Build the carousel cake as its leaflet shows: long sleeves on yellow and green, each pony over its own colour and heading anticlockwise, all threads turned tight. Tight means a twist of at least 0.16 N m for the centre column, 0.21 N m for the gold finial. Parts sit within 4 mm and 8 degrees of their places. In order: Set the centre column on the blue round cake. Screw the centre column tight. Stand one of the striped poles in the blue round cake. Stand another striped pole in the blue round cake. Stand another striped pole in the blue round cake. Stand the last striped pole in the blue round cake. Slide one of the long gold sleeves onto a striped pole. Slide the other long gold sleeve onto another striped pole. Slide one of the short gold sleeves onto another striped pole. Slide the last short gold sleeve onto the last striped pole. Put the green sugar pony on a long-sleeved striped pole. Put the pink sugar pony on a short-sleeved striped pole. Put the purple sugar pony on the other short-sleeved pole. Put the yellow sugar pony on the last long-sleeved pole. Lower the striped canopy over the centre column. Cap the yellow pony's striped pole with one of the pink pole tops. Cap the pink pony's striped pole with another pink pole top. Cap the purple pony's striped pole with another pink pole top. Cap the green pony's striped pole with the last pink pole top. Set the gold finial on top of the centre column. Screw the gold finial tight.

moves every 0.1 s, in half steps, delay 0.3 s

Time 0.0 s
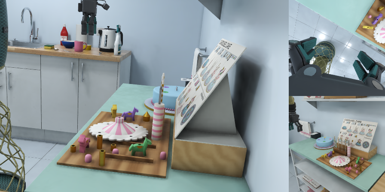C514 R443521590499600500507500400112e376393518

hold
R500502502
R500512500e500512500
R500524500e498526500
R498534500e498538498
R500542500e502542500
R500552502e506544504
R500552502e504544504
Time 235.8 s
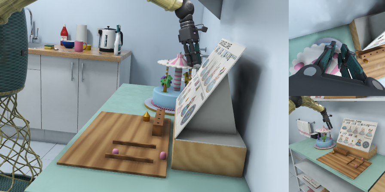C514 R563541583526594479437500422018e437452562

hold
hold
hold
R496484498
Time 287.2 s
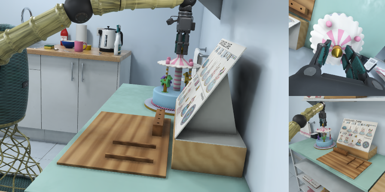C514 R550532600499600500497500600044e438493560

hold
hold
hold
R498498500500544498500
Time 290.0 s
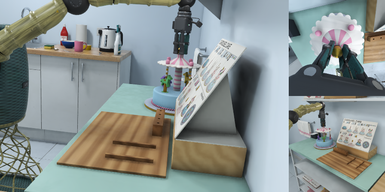C514 R549532600499600500444500417026e432485577

hold
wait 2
R500498500500456500500
R500498500500412500500e506502478
R502498500500396498500
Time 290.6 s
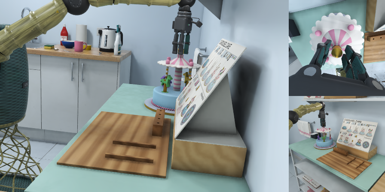C514 R549532599499600500444500417044e432486577

R500498500500394498500
R498498500500394500500
R498498500500394500500
R500498500500396500500
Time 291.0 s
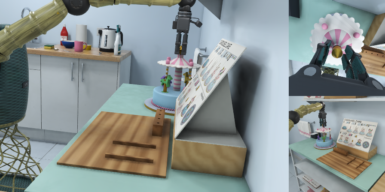C514 R550532600499600501493500400044e432486574

R500498500500396500500
R500498500500396500500
R500498500500396498500
R500498500500396498500
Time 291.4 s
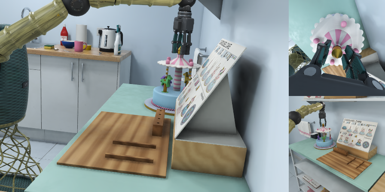C514 R549532600499600501567501426044e434487570

R498498500498396500500
R498496500498396500500e508514484
R500496502500394500500
R500496502500394500500
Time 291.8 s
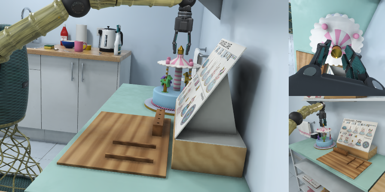C514 R550532600500600501600500496044e434488567

R498496500500396500500
R498496500500396500500
R498496500500396500500
R500496500500406500500
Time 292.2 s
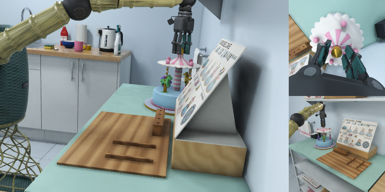C514 R550532600499600500573500569044e436491564

R500496500500444498500
hold
R496496500500498500500
R496496502500500500460
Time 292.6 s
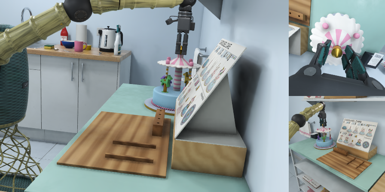C514 R550532600499600500505500600044e437493562

R498496502500502500460
R498496500500502500460
hold
hold
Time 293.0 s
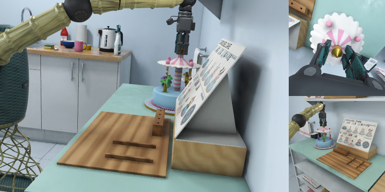C514 R550532600499600500496500600040e437492561

hold
R498496500500544500500
R498496500500590500500
R498496502500604498500
R498496502500606498500e492486502
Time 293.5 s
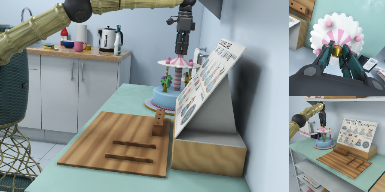C514 R550532600499600500501500600026e437493562

R498496502500606498500
R498496502500606498500
R498496502500606498500
R498496504500606498500
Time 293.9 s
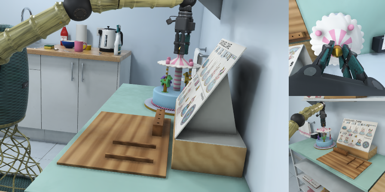C514 R550532599499600500563501577026e436491563

R498496504500608498500
R498496504500606498500
R500496504500606498500
R500498504500606500500
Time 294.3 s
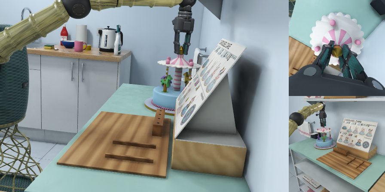C514 R550532599499600500600501499026e434488567

R500498502500606500500
R500498502500606500500
R500498502500606500500e498498514
R502498502500604500500
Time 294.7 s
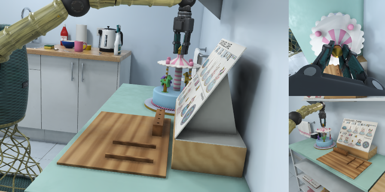C514 R549532599499600500569501428026e433487570

R502498502500604500500
R502498502500606500500
R502498502500596500518
R500498500500556500500
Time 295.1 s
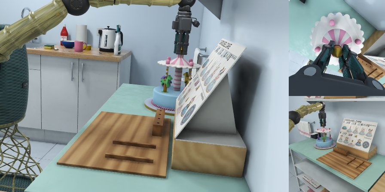C514 R549532599499600500507501400026e433486573

hold
R500498500498504498500
hold
R498498502500500500500
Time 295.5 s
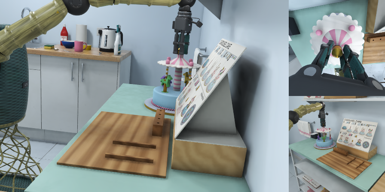C514 R549532600499600501445500416044e432486576

hold
hold
R500498500500492500500
R500498500500456500500
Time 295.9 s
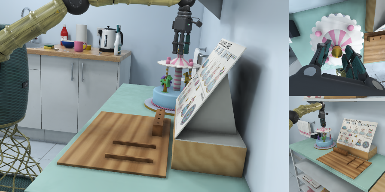C514 R549532600500600500444500417044e432485577

R500498500500416500500
R500498498500398500500
R500500498500394500500
R500500500500394500500
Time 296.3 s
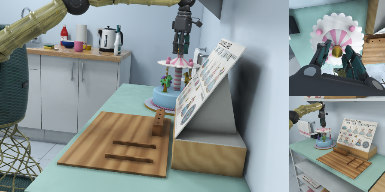C514 R549532600499600500456500410044e432486576

R500500500500396500500
R500498500500396500500
R500498500500396500500e508508476
R500498500500396500500
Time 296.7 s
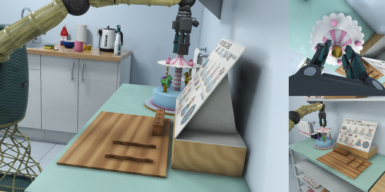C514 R549532599499600500533500406044e433486572

R500498500500396500500
R500498500500396500500
R498498502500396500500
R498498502500396500500
